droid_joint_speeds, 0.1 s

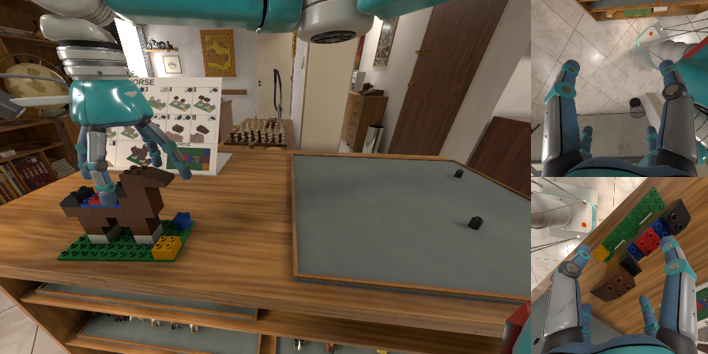R joints 84 26 -72 83 -94 89 -72, 473 -42 967, 0 -1 -100, 81 -59 1, 101, tips 0 -60 127, 74 0 122, 0 55 128, -74 0 122. L joints 128 88 -79 107 -47 115 -35, 306 326 1307, -1 0 -100, 0 -100 0, 126, tips 0 73 123, 73 0 123, 0 -73 123, -73 0 123. Torso joints 472. Base. Head -35 28. Camera 151 -53 1094, 72 -51 -46, -58 -82 0

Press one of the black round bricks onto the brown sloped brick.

[-0.01, 0.00, -0.01, 0.02, -0.01, -0.01, 0.01, 0.00, 0.000, -0.011, -0.007, 0.000, 0.000, 0.000, 0.000, 0.028, -0.008, 0.000, 0.000, 0.000, -0.01, 0.00, 0.00, 0.00, -0.01, 0.00, -0.01, 0.00, 0.000, 0.000, 0.000, 0.000, 0.000, 0.000, 0.000, 0.000, 0.000, 0.000, 0.000, 0.000, 0.000, 0.000, 0.000, 0.00, 0.00, 0.00]
